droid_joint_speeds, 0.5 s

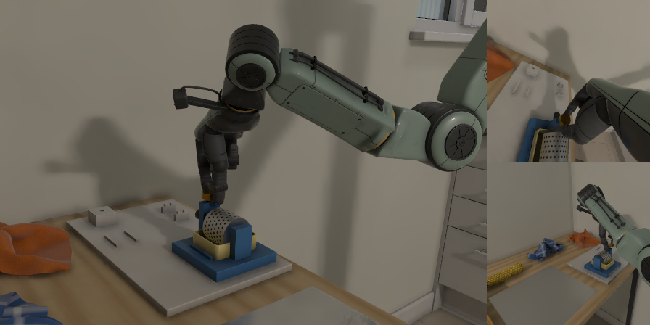R joints 12 27 89 -40 -110 73, 605 -235 117, 0 -1 -100, -19 -98 1, 8, tips 13 37 148, 22 74 149, 8 54 75, -13 51 67. Torso joints 682. Camera 941 471 378, -47 -84 -26, -88 48 5

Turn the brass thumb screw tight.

[0.00, -0.01, 0.01, 0.00, 0.01, -0.02, 1.00, 0.000, 0.000, 0.000, 0.000, 0.000, 0.000, 0.000, 0.000, 0.000, 0.000, 0.000, 0.000, 0.000]
